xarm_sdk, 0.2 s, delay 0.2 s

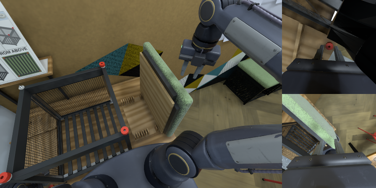R 288 -328 526, 3 0 -100, -64 -77 -2, 36. L 213 427 44, 3 -5 -100, -94 -34 -1, 36. Base. Camera 37 -27 881, 53 -22 -82, -38 -92 0
right.set_servo_cartesian([288.5, -327.6, 526.4, -179.1, -1.5, -40.0])
right.set_gripper_position(278)
left.set_servo_cartesian([212.8, 427.4, 44.5, -179.5, -3.1, -70.2])
left.set_gripper_position(277)
base.move(0.0, 0.0, 0.0)

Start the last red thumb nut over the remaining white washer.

right.set_servo_cartesian([288.6, -327.4, 526.5, -179.1, -1.4, -40.0])
left.set_servo_cartesian([212.2, 425.9, 24.5, -179.9, -3.4, -70.2])
